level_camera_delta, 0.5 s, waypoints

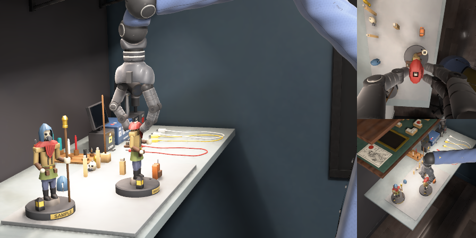R -126 339 1602, 0 100 -1, 97 0 -26, 32, tips 0 -29 176, 15 26 178, -15 26 178. Base. Camera 548, 0 20 98, 100 2 0

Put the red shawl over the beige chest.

R500508500500500500502t500498500i500502500m500502500 B500500500
